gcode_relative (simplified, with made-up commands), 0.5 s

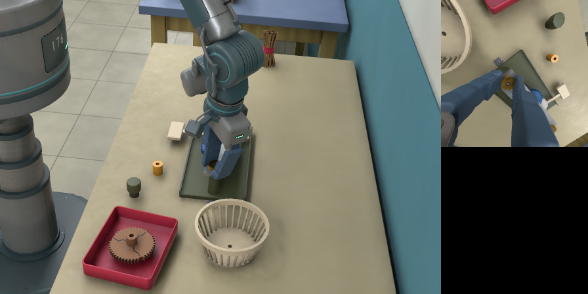R 569 -306 79, -12 15 -98, -61 77 19, 23. Camera 656 -1173 771, -7 80 -60, 99 12 5

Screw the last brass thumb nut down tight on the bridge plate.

G91 G1 X12.8 Y0.7 Z-0.2 A0.2 B0.1 C-63.5 S0.0
